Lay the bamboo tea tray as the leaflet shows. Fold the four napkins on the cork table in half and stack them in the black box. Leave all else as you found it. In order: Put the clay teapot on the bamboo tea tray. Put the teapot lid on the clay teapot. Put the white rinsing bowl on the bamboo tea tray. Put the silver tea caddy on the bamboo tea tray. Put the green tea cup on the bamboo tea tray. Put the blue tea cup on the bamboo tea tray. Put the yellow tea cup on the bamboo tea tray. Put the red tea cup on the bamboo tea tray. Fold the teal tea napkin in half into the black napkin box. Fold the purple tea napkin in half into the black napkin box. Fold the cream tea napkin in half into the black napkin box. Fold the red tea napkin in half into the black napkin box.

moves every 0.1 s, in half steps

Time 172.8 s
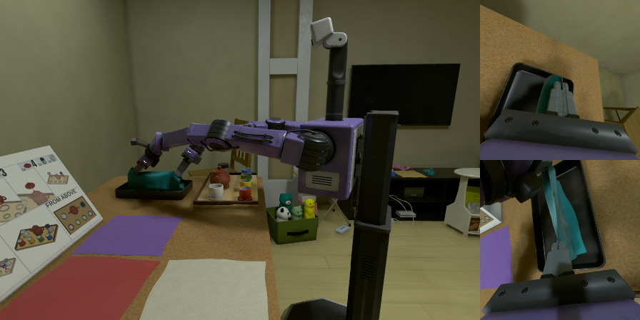C513 R428585538441579483510528595002e539538573 L380582544431565532510465593002e482534473

R511448557512498495500e509470522 L506444555516500499500
R510450559512498495500 L506446555516500499500
R510456555510500494500 L505452552516500499500
R510466550507500495500 L505460547514500498500
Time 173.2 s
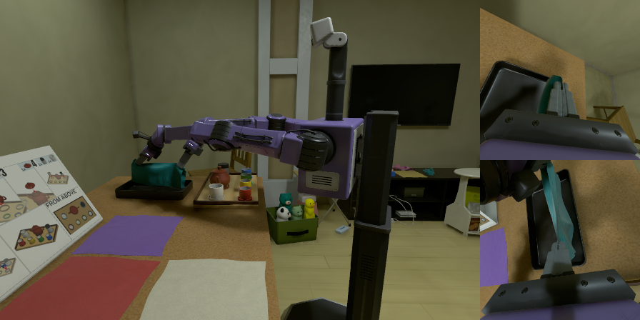C513 R429578546444582487510522597002e540534576 L381574552432563537510458590002e484535479

R509474540505500494500 L504472540512500499500
R507484530505498496500 L503486529509498500500
R503490520
L501498507
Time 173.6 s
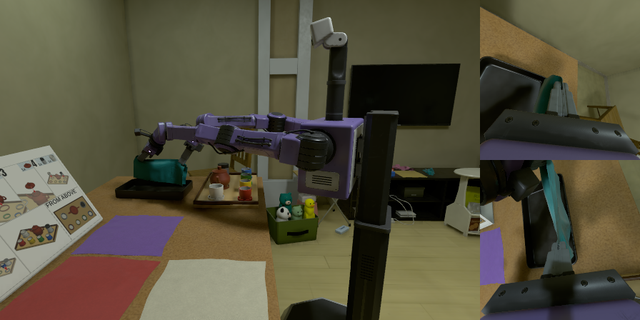C513 R430576551445583489510520598002e541533577 L381571556432562539509454588002e488539487

Le506506510
hold
hold
hold
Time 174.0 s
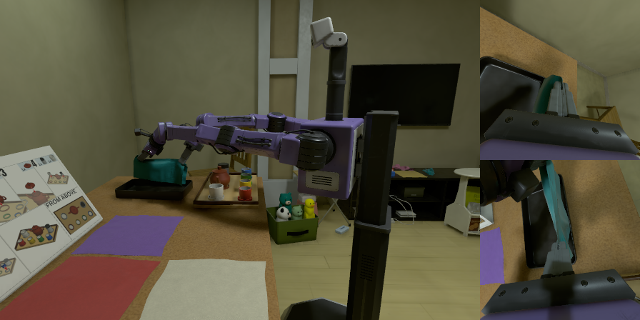C513 R430576551446583489510520598002e541533577 L381571557432562539509453588002e488540488

hold
R502498501 L499500502502500501500
L498500504505500503500
R503498504 L500504504509498505500
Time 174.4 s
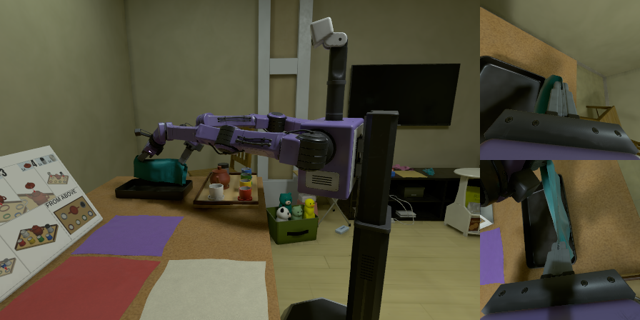C513 R430576551446583489510520598002e541533577 L381571557432561540509452588002e488540487

R504502505500502500500 L500512504512498506500
R505508503 L502522501516496508500
R506516501 L501534498517496506500
R505528496 L501546494513496505500
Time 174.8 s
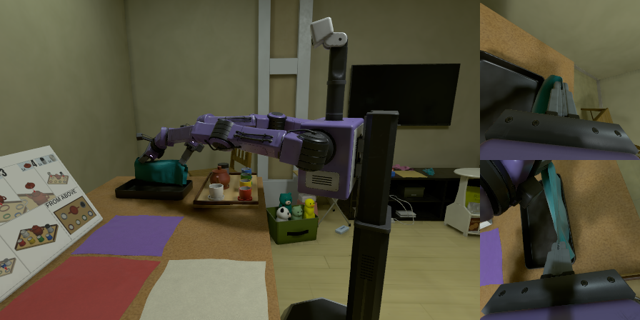C513 R430577552445583489511520597002e541533578 L382574558429555543510446584002e485535480

R503538490 L500556487
R501548480498500499500 L498562479500500500500
R499552470496500500500 L495562470496502498500
R499552463494500499500 L493558465492502498500e489524477
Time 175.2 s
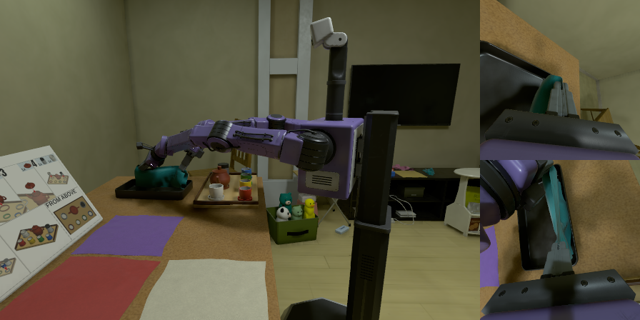C513 R430584549445583489511521597002e541535578 L382583555429555544510446583002e483536477

R499550459493500501500 L492554458490502497500e487520478
R499548454493500501500 L493550456486502497500e489518477
R499546450493500501500 L492550451483502498500
R498544447493500501500 L492546449483502498500
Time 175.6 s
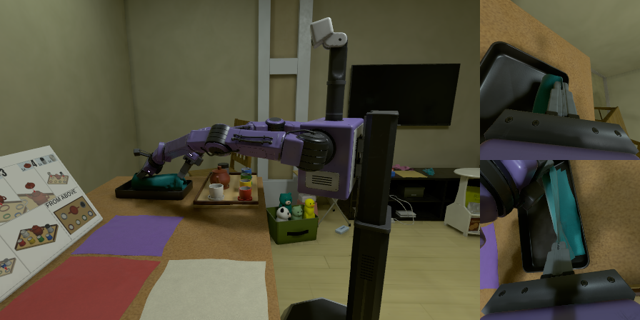C513 R429591542445582486511524596002e540539575 L381591548431559541510451587002e481538474

R497542445491500500500 L492544446481502497500
R495538444490500502500 L492540446479502496500
R495534444488500501500 L492536446478502495500
R496530446488500501500 L491532448479502496500
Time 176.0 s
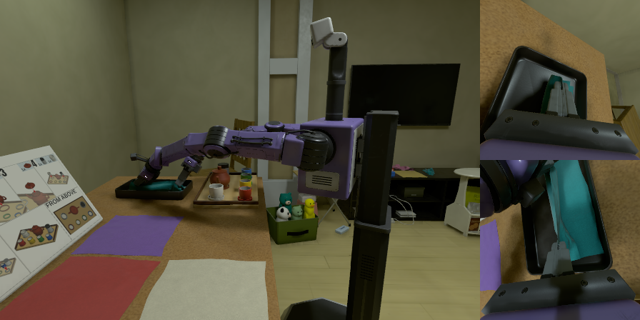C513 R428597534445581482511529595002e538543570 L380597541433564536511460591002e480539470

R499526450488500501500 L493526452482502495500
R498520461490500502500 L493520461487500498500
R499514468 L495514470491500500500
L497508480
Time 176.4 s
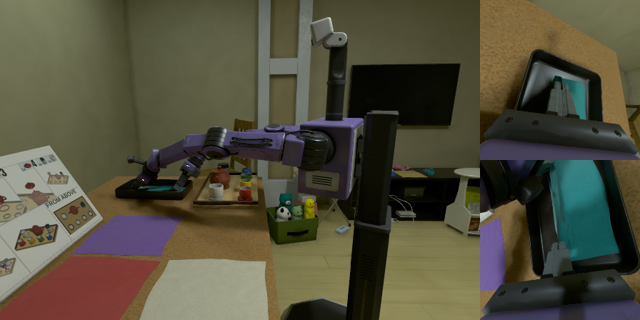C513 R427601528444580478511533594002e538546566 L379600535434568532511466594002e480540468

hold
hold
hold
hold
R503498499498500499516 L496500498500500500516
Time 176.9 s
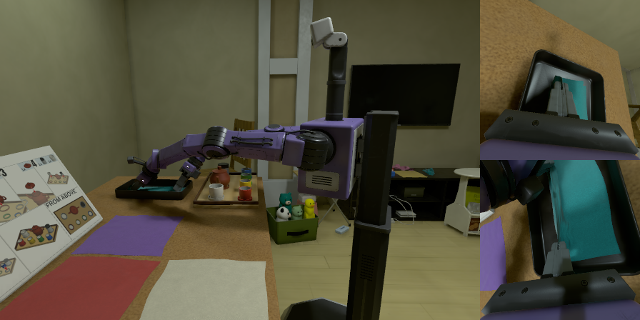C513 R427601527444580478511534594002e538546565 L379601534434568531511467594002e479539467

hold
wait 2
R500500500
hold
hold
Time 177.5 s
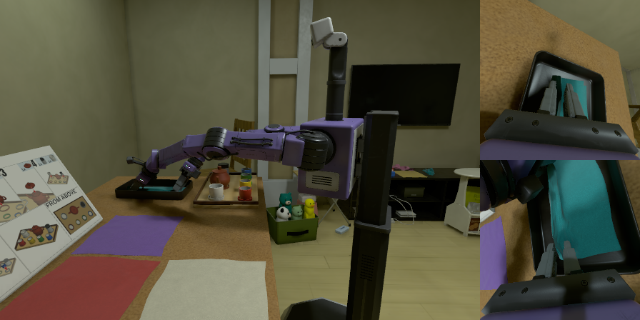C513 R428601527445580477511534593018e538546565 L379601534434568532511467594018e479540468

R498500495499500502500 L502500496497498501500
R497496489498500504504e504506502 L505496491496498500504
R496486482496500507500 L504484484
R496474478495502511507 L502470479497498501506
